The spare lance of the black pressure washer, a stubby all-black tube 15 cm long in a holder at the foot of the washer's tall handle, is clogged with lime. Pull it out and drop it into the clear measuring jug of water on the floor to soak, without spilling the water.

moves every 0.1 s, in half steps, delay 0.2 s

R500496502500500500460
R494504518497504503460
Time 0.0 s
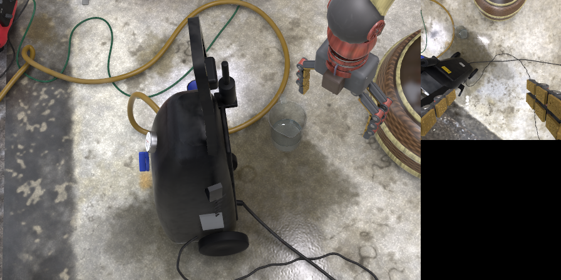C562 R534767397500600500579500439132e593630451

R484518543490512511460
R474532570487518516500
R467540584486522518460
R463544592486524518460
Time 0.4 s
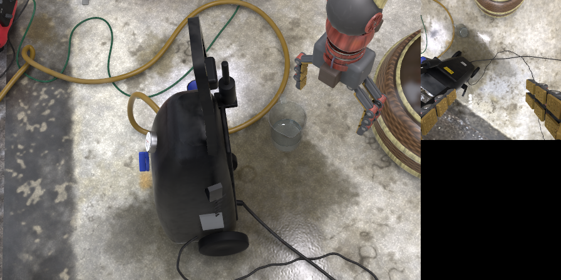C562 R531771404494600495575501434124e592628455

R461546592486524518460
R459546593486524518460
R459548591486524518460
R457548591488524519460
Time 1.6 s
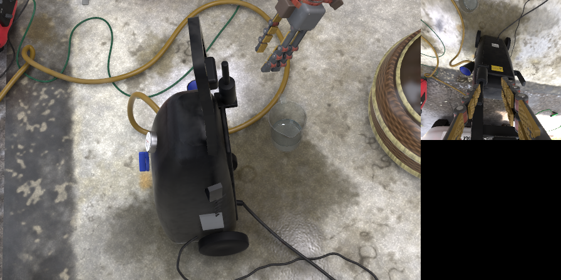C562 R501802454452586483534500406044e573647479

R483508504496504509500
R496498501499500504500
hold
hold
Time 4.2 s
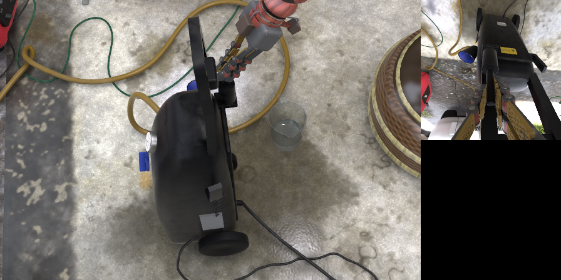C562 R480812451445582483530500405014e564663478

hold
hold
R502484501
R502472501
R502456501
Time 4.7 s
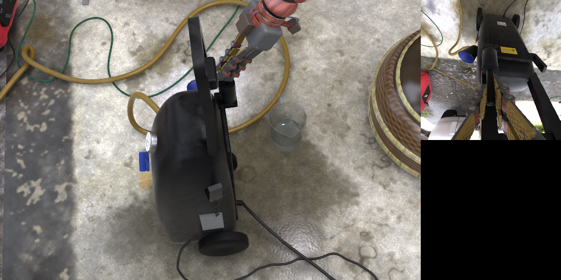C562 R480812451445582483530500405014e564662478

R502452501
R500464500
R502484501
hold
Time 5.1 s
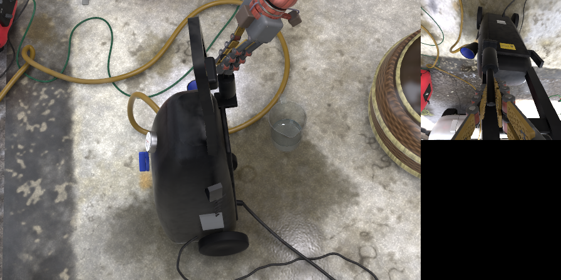C562 R480804451445582483530500405014e566656479

hold
hold
R530496511
R559500522500502500500
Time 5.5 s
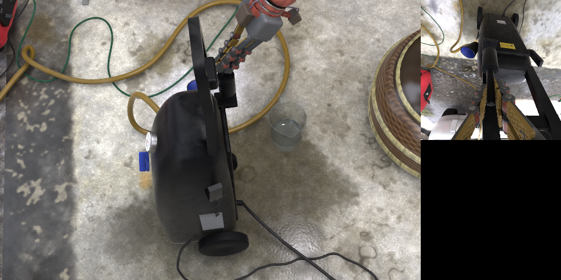C562 R480804451445582483530500405014e566656479

R584514539
R589530550500504500500
R585550559500506500500
R575564560500508500500
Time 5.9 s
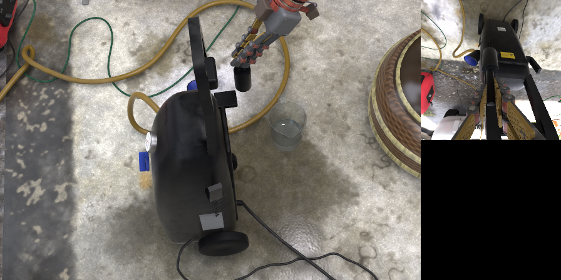C562 R494807458445582484529500404014e569654481

R564576558500508500500
R558582558500508500500
R551588557500508500500
R547590554500508500500
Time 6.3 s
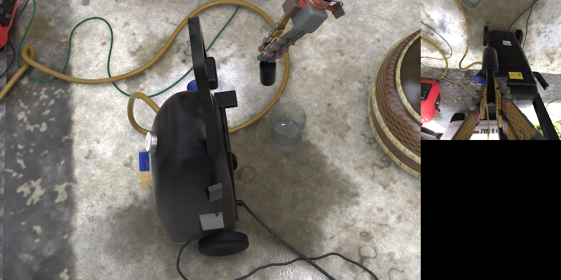C562 R507823470444582486524500403014e567664485

R540594554500510500500
R535596551500510500500
R531598548500510500500
R528600545500508500500
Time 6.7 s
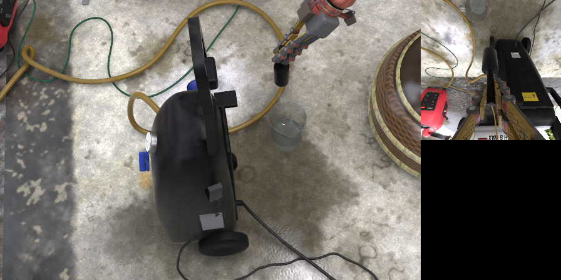C562 R515842481443582489518499402014e562682490

R525602541500508500500
R520604538500508502500
R516606533500508500500
R515604525500506500500
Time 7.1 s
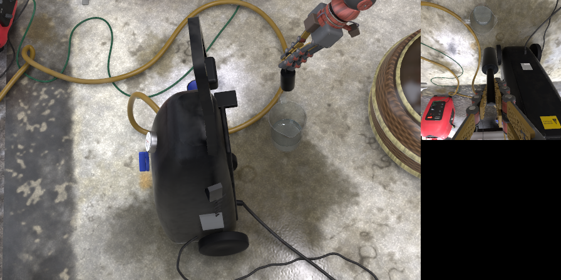C562 R520864489443582493512499401014e561704495

R508588517
R506568509
R501534504
hold
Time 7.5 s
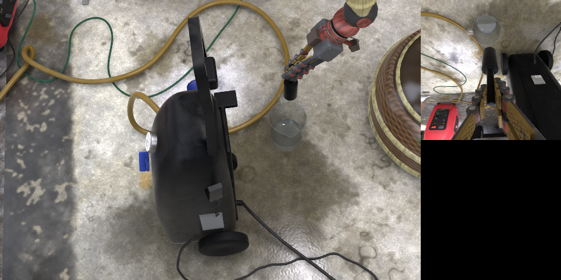C562 R521883493442582494509499400014e563723497

hold
hold
hold
hold
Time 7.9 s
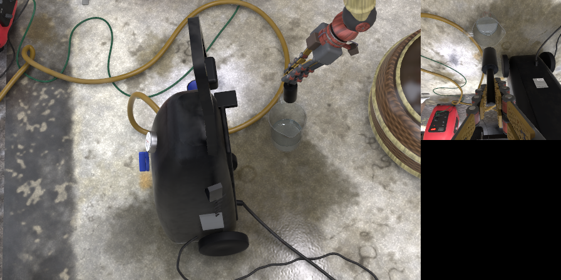C562 R521885493443582494509499400014e563724498

hold
R500498498
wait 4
R500504502e495510495
R500518500e495524495
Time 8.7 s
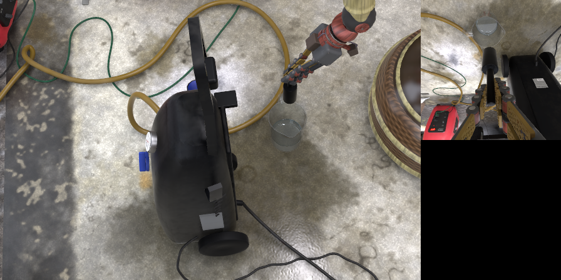C562 R521885493443582494509499400014e563725497

R502536501e499542496
R502548500e503554497
R502558501e503564497
R502554500e501560496
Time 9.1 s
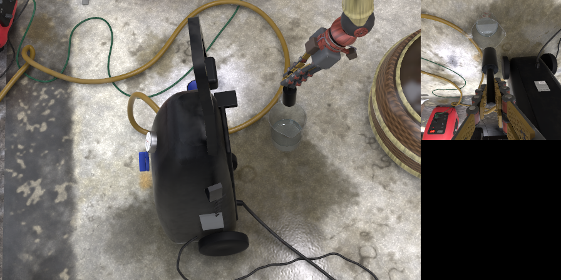C562 R521892493443582494509499400014e562732497

R502544500e499550496
R500538500e499544496
R502538501e500544498
R500538502e500544498
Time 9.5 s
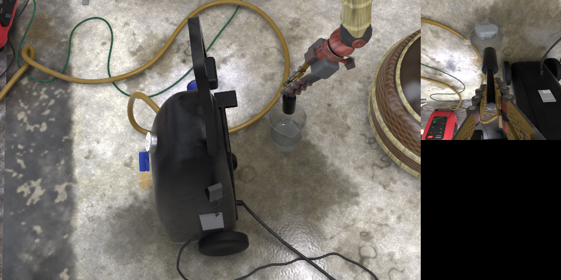C562 R521903493443582494509499400014e563743497

R500530500e497538497
R500518500e497524495
Re499510496
Re500502498
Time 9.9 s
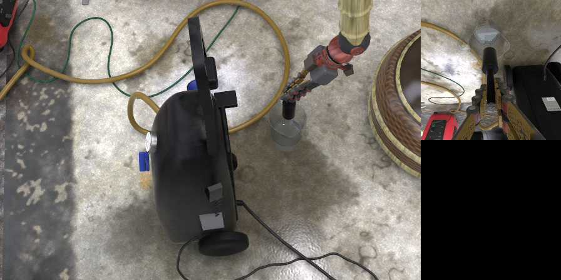C562 R521910493443582494509499400014e562750497

hold
hold
hold
R499518502500502500500
R495540505
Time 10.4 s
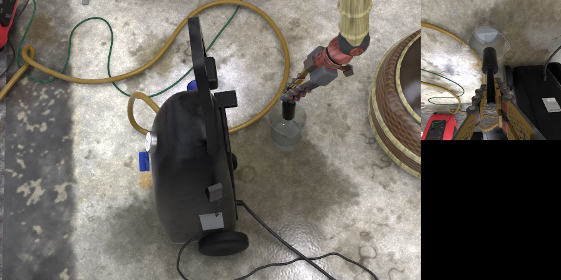C562 R521910493443582494509499400014e562750497

R498564507
R498574507502500501500
R501580504
R500582502
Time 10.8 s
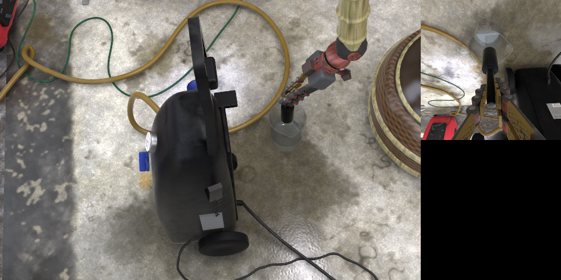C562 R520920494443582495508499400014e565762498

R502582501
R502580501
R502568501
R502556500
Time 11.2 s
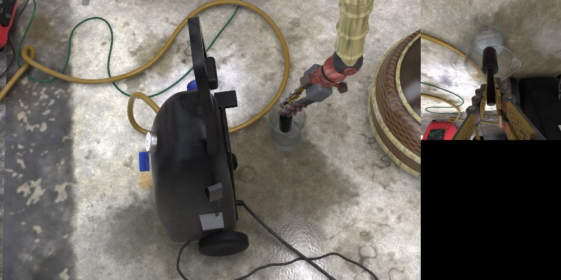C562 R519937494442582496508501400014e571780499

R502542500
R502532500
R502516500
hold
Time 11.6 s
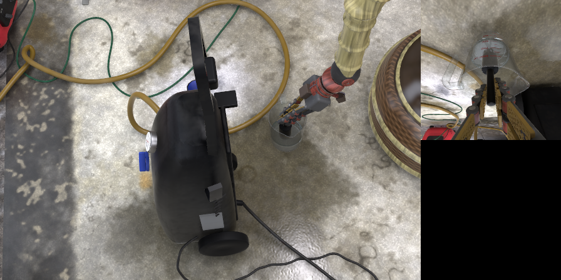C562 R519949494442582496508501400014e577791499

R500496500
hold
hold
R500496500500500500524
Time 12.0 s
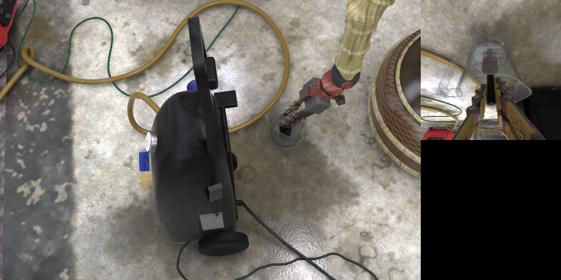C562 R520951494442582496508501400014e578792499

hold
hold
hold
hold
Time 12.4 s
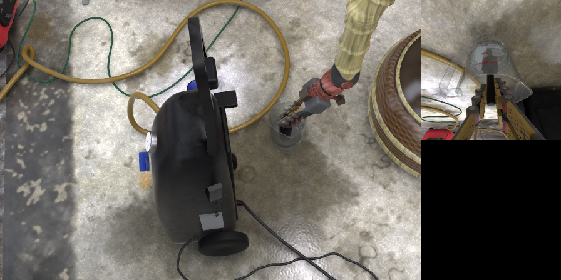C562 R519951494443582496508501400015e578792499

hold
hold
hold
R502488501
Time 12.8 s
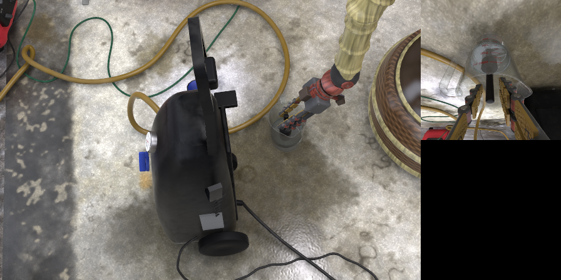C562 R519951494443582496509501400038e578792499

R506474500
R511450501500500500540
R519426501500500500540
R523406502500500500540
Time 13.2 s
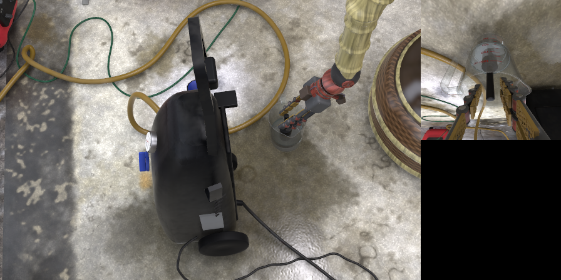C562 R520948494443582495509500400038e575787499

R530398503500500500540
R530404503500500500540
R526420504500500500540
R517446502500500500540
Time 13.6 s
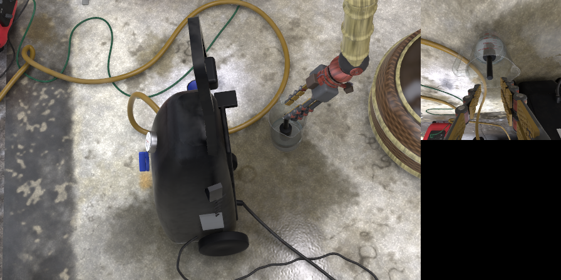C562 R525929495443582495509500400047e568767498

R509474502500500500540
R504492501500500500540
R500496500500500500540
R500496500500500500540
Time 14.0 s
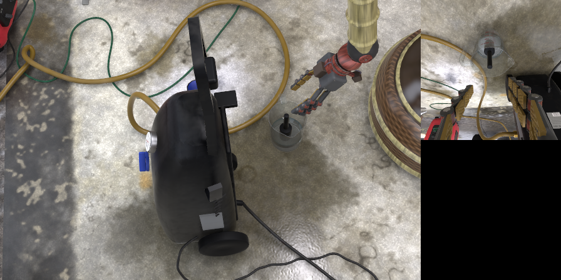C562 R529921495443582495509500400082e566760498

R500496500500500502537
hold
hold
hold
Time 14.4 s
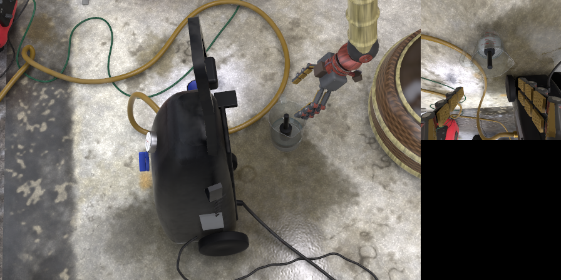C562 R529921495443582495509501400116e566761498

hold
hold
hold
hold
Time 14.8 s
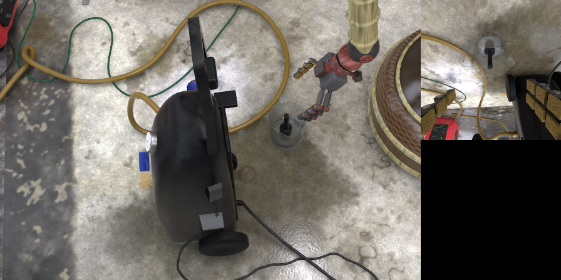C562 R529921495442582495509501400132e566761498

hold
hold
hold
hold
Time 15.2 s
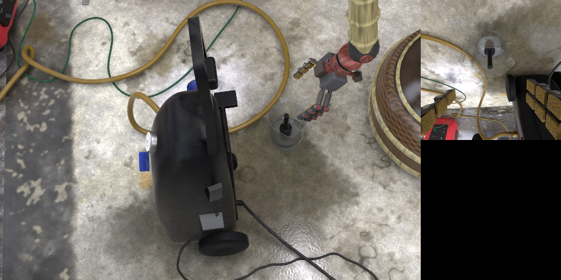C562 R529921495442582495509501400132e566761498

hold
hold
hold
hold
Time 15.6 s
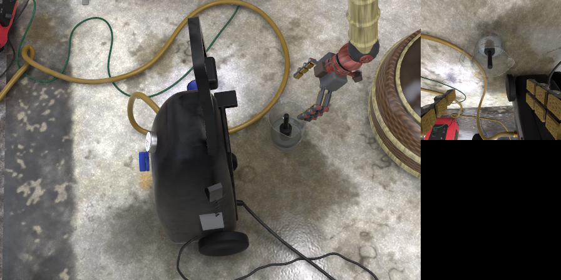C562 R529921495442582495509501400132e566761498

done
